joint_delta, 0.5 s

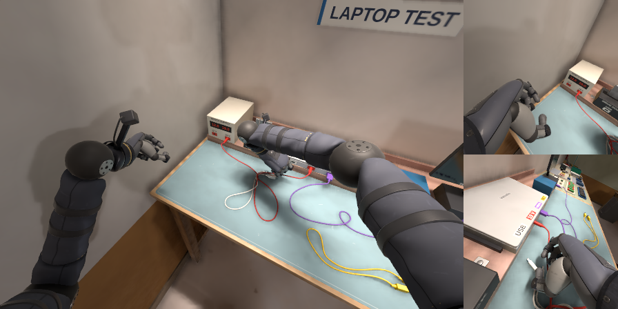R joints 82 5 -104 51 -111 105 -10, 631 -157 865, 26 -13 -96, -46 -89 0, 12, tips 17 27 106, 17 66 108, 6 43 74, -10 41 65, -22 39 60. L joints 21 29 -5 130 27 -90 75, 537 213 1026, 38 -58 -72, -82 -57 1, 16, tips 17 -26 106, 17 -69 108, 6 -44 74, -10 -40 66, -21 -39 60. Torso joints 690. Base. Camera 133 3 1406, 72 2 -69, 3 -100 0

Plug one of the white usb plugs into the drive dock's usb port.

R491491496478496490491501t500500500i500500500m500500500r500500500l501500500 L500500500500501501500501t500500500i500499500m500500499r500500500l500500500 B500500500
